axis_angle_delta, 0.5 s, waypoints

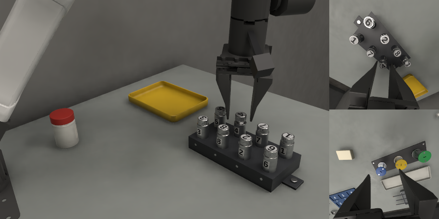R 399 -299 127, -6 -4 -100, -1 100 -4, 75. L 443 162 67, -2 2 -100, -72 69 3, 34. Camera 104 -183 328, 44 77 -47, 85 -52 -4

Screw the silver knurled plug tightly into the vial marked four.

right position: 0.0 0.0 0.0; rotation: 0.08 -0.53 0.84 0.1
left position: 0.2 -0.1 0.0; rotation: 0.00 -0.05 1.00 36.7; gripper: 1.6
